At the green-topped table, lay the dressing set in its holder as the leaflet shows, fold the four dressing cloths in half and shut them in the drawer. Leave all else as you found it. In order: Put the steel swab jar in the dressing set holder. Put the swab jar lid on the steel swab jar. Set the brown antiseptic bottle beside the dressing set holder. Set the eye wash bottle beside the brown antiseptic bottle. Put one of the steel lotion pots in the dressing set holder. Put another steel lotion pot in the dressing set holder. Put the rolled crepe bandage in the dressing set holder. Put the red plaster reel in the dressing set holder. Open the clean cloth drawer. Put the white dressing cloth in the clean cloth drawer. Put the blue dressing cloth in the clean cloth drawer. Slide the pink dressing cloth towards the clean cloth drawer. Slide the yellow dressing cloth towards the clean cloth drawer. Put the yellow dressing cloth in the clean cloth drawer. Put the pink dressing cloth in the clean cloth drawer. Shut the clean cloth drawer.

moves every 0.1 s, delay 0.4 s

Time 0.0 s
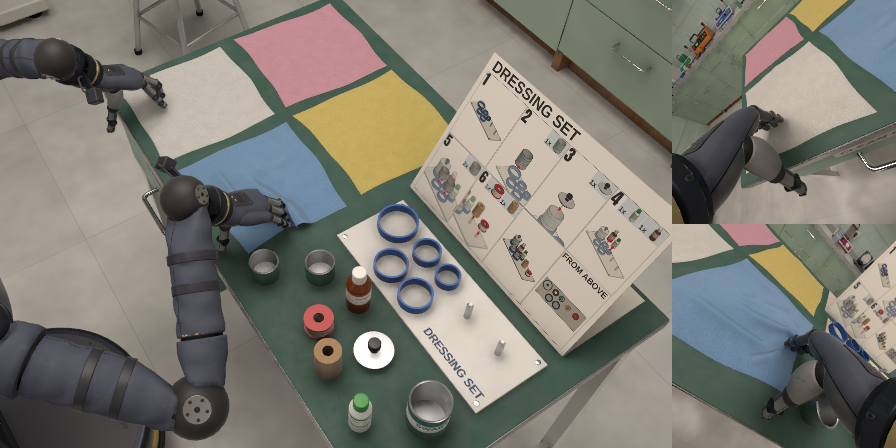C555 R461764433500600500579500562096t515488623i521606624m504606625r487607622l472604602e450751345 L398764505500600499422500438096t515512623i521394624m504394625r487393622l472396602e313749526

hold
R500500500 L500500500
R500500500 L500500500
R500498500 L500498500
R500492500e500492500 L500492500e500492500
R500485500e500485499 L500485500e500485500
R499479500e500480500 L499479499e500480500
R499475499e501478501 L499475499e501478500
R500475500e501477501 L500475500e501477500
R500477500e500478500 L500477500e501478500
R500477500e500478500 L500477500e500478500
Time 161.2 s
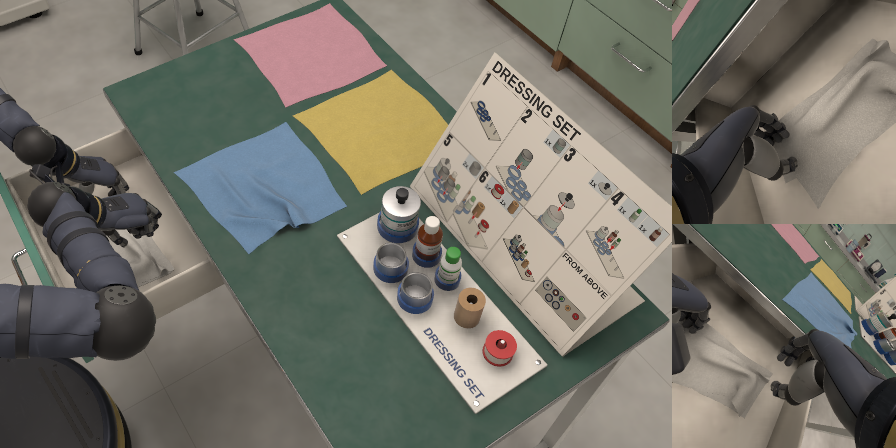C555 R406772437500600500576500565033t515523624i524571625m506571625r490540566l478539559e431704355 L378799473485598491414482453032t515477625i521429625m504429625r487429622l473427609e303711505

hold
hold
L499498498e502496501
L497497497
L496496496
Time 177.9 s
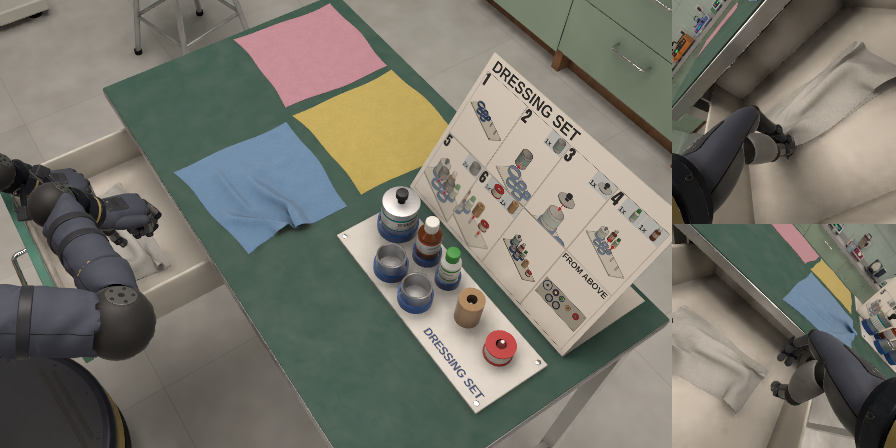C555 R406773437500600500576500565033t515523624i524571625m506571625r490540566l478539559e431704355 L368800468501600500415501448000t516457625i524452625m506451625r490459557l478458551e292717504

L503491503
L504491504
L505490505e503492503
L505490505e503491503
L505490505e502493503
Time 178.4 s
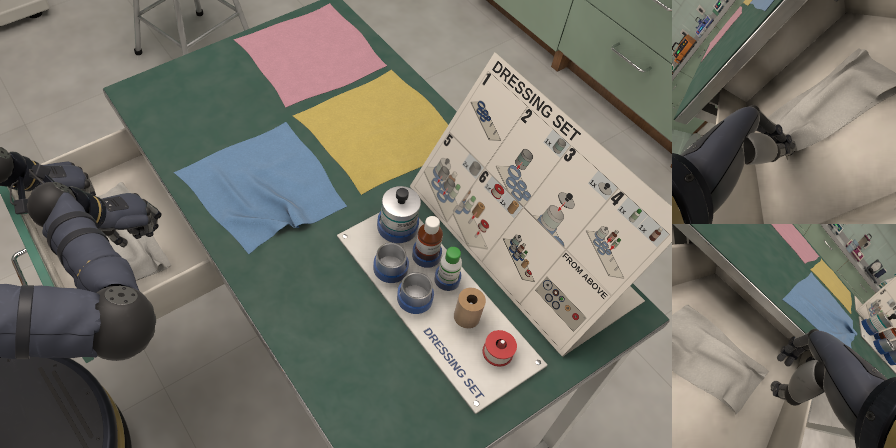C555 R406773437500600500576500565033t515523624i524571625m506571625r490540566l478539559e431704355 L368796469501600500415501448000t516457625i524452625m506451625r490457556l478458551e291715506

L504491505e501494503
L504491505
L504491504
L503493503
L502495503
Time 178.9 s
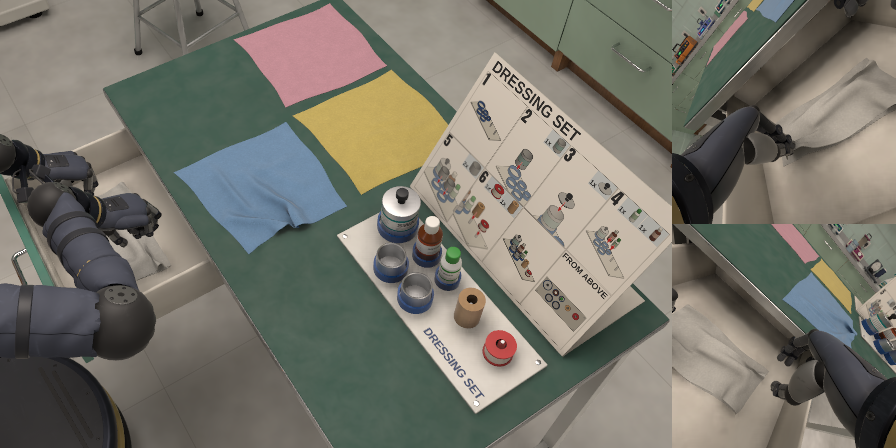C555 R406773437500600500576500565033t515523624i524571625m506571625r490540566l478539559e431704355 L370791471501600500415501448000t516457625i524452625m506451625r490457556l478458551e292711507

hold
hold
hold
hold
hold
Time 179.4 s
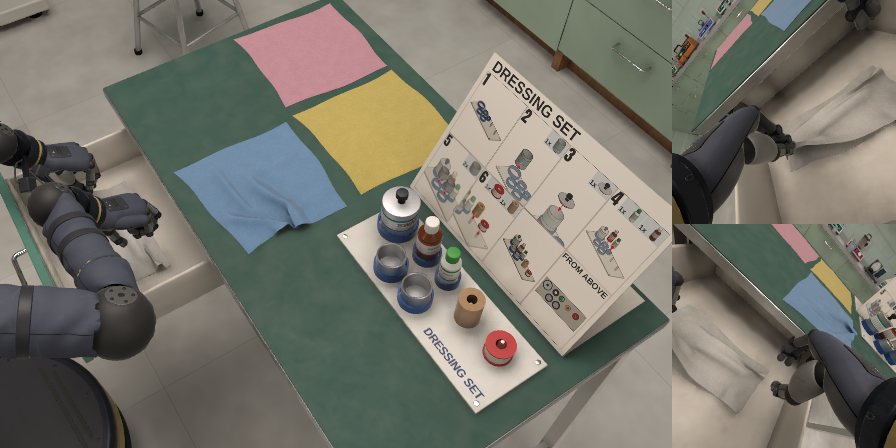C555 R406773437500600500576500565033t515523624i524571625m506571625r490540566l478539559e431704355 L372787473501600500415501448000t516457625i524452625m506451625r490457556l478458551e292709508

hold
L502499500
L504497500
L507495501
L509494502
L511492503
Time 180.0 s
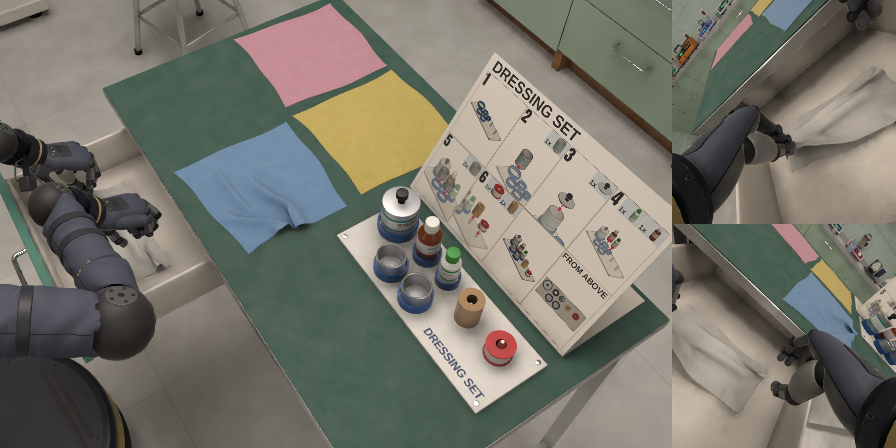C555 R406773437500600500576500565033t515523624i524571625m506571625r490540566l478539559e431704355 L372787474501600500415501448000t516457625i524452625m506451625r490457556l478458551e292709508

L512491503
L512492502
L512493502
L512494503
L512494504
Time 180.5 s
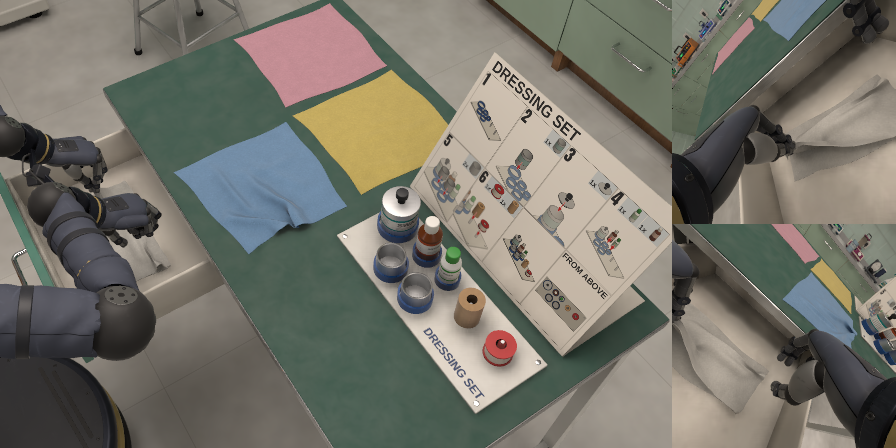C555 R406773437500600500576500565033t515523624i524571625m506571625r490540566l478539559e431704355 L377783475501600500415501448000t516457625i524452625m506451625r490457556l478458551e294708509

L512496504e509495500
L512497504e510495499
L511498505
L510498505
L507501505
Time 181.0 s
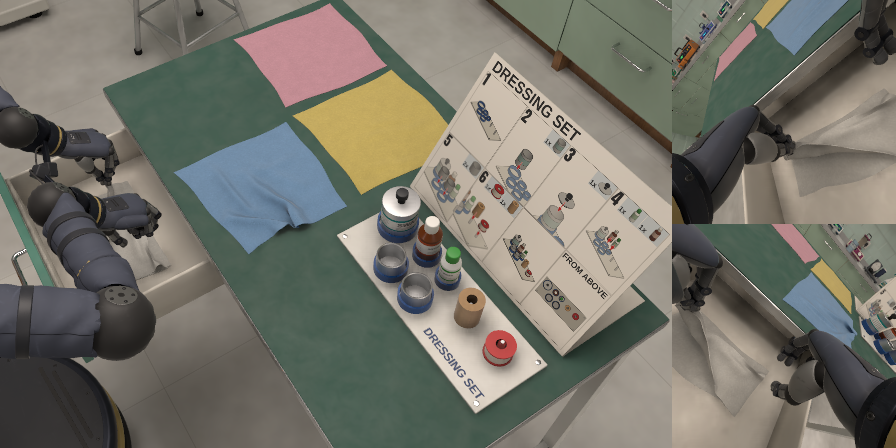C555 R406773437500600500576500565033t515523624i524571625m506571625r490540566l478539559e431704355 L384780476501600500415501448000t516457625i524452625m506451625r490457556l478458551e299706508

L504504505
L500507505
L497508505
L495509505
L495509505
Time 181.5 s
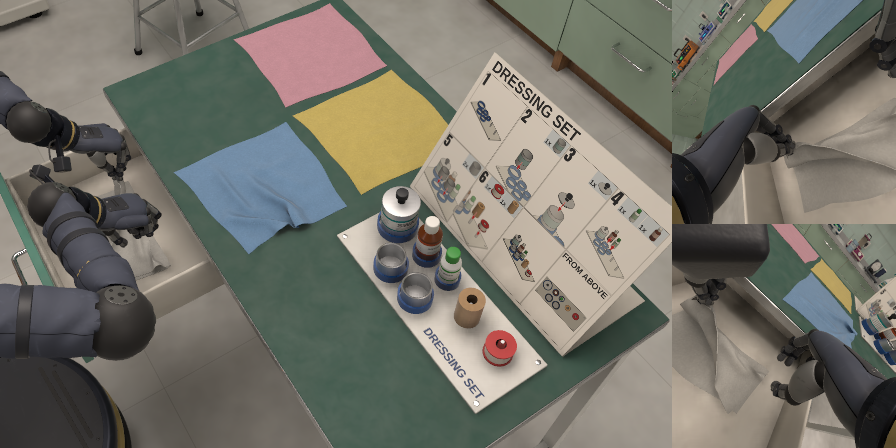C555 R406773437500600500576500565033t515523624i524571625m506571625r490540566l478539559e431704355 L389780479501600500415501448000t516457625i524452625m506451625r490457556l478458551e302705508

L496509505
L497508504
L498506503
L498503502
L499501501
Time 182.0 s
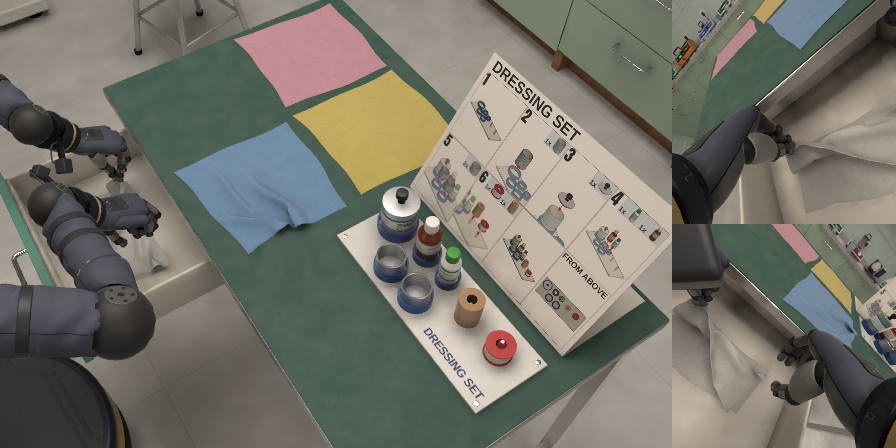C555 R406773437500600500576500565033t515523624i524571625m506571625r490540566l478539559e431704355 L387784482501600500415501448000t516457625i524452625m506451625r490457556l478458551e300706508

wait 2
L500500500
hold
L499500500
L497501499
L495502498
L492502497
L490503496
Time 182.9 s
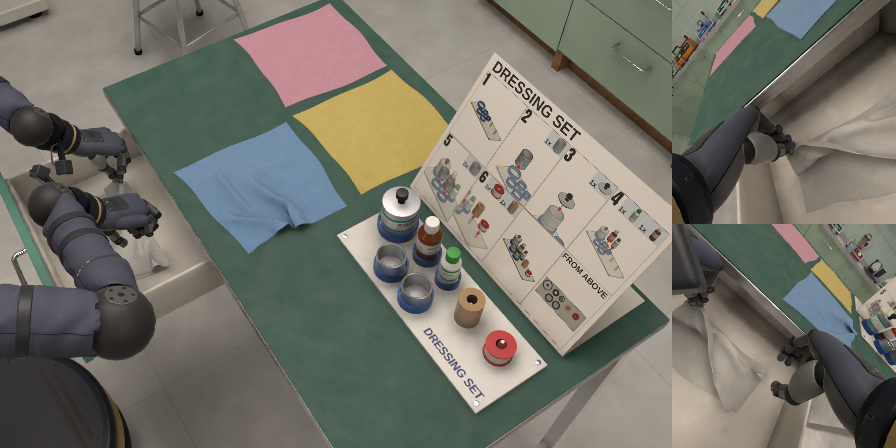C555 R406773437500600500576500565033t515523624i524571625m506571625r490540566l478539559e431704355 L386787483501600500415501448000t516457625i524452625m506451625r490457556l478458551e299707508

L489503496e495500501
L489503496e495500501
L489503496e494501501
L488504496e493502500
L489504496
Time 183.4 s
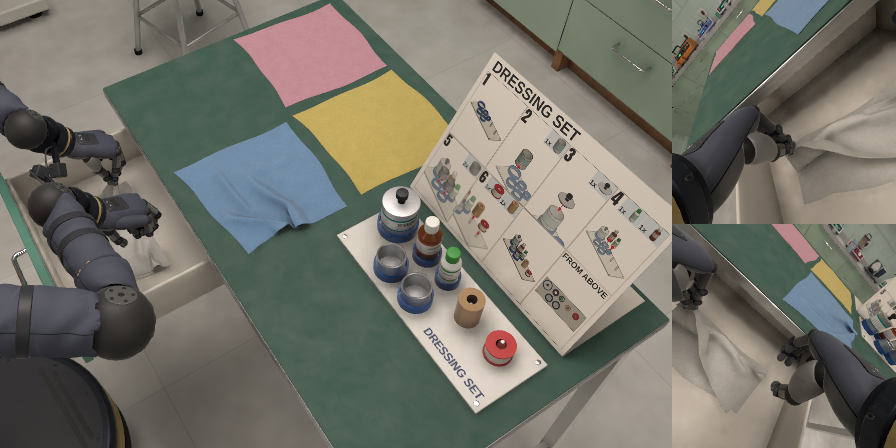C555 R406773437500600500576500565033t515523624i524571625m506571625r490540566l478539559e431704355 L383788482501600500415501448000t516457625i524452625m506451625r490457556l478458551e297708508

L490505497
L490506497
L492506498
L493507498
L493508498
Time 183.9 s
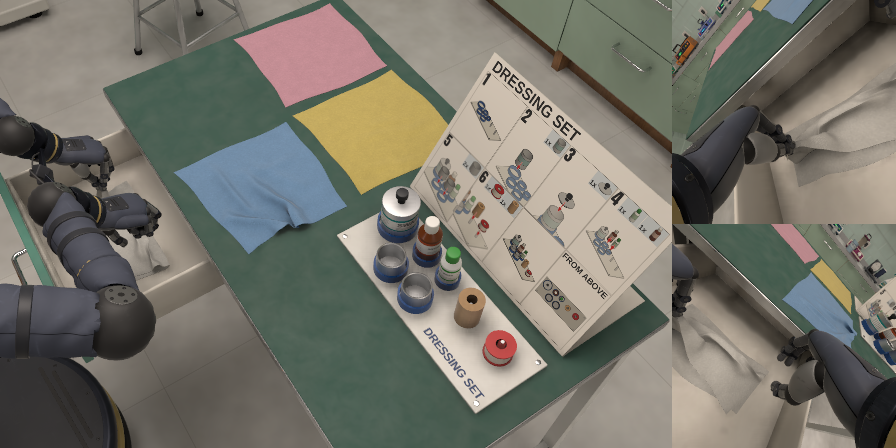C555 R406772437500600500576500565033t515523624i524571625m506571625r490540566l478539559e431704355 L377790480501600500415501448000t516457625i524452625m506451625r490457556l478458551e293709508

L493509499
L494508499
L494508499
L495506499
L497505499
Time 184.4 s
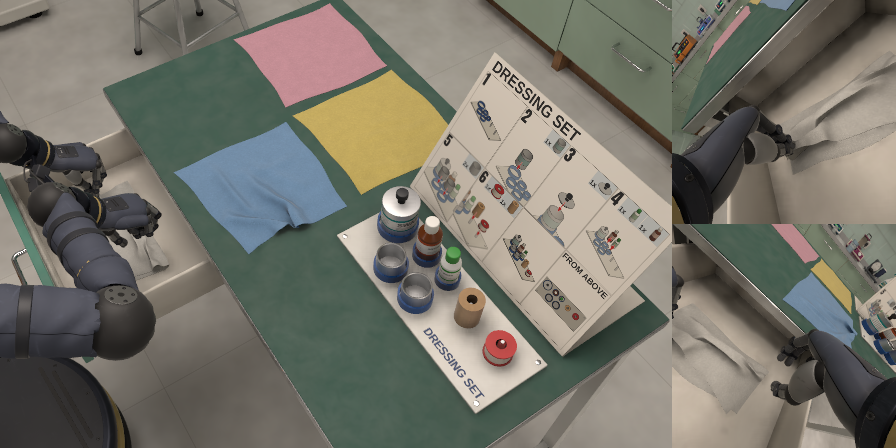C555 R406773437500600500576500565033t515523624i524571625m506571625r490540566l478539559e431704355 L372793478501600500415501448000t516457625i524452625m506451625r490457556l478458551e290711508

L498503499
hold
hold
hold
hold
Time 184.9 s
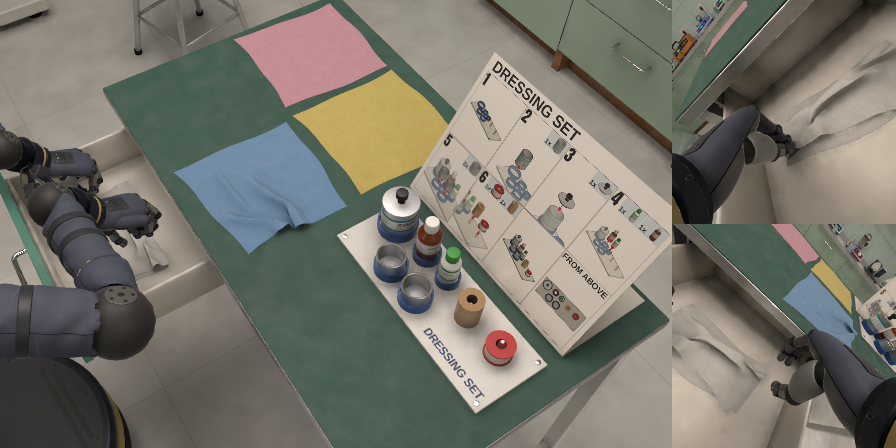C555 R406773437500600500576500565033t515523624i524571625m506571625r490540566l478539559e431704355 L370797478501600500415501448000t516457625i524452625m506451625r490457556l478458551e289713507

hold
L501500500t503470486i496512494m499512492r500501501
Lt501490495i499500499m500499497r500501502l501501503
L501501499t500511499i501485501m501485500r500501505l501502507
L501501499t500519500i502482501m501480501r500502506l500502505
Lt499521499i501486500m501480501r500501504l500501503
Lt499514500i500490500m500489501l500500502
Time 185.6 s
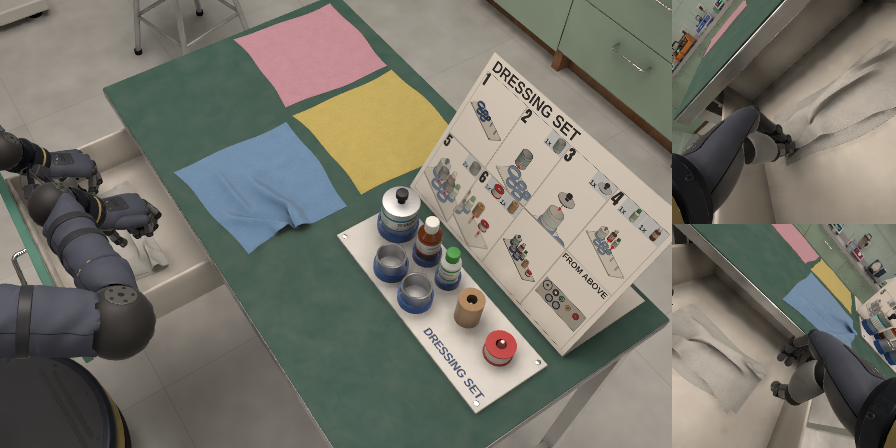C555 R406773437500600500576500565033t515523624i524571625m506571625r490540566l478539559e431704355 L369797478501600500415501448000t515457625i523452625m506452625r490457556l478458551e288713507

Lt500505499m500497500r500500502
Lt500501500m500501500
Lr500500502l500500501
Lr500500502
Lt500499500
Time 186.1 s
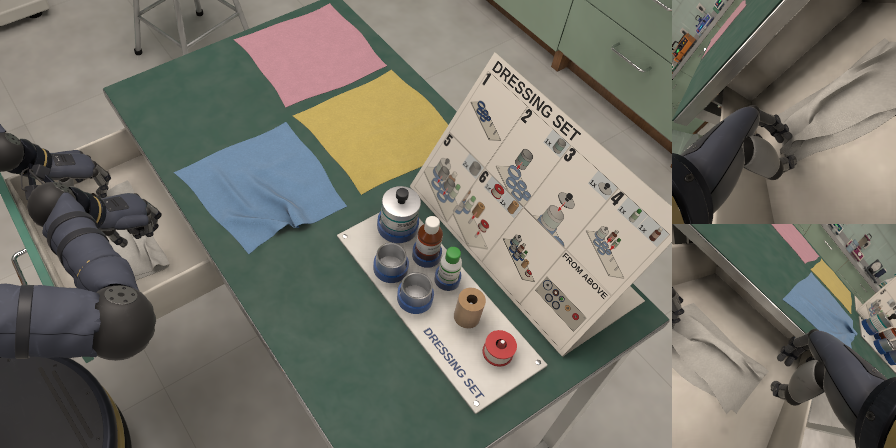C555 R406773437500600500576500565033t515523624i524571625m506571625r490540566l478539559e431704355 L370798478501600500415501448029t515475624i524434626m506430625r490459562l478460557e289713507

Ll501501501
Lr500501501
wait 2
L500498500
L500495500
L501491500e502494503
L501488500e502492504
L500486500
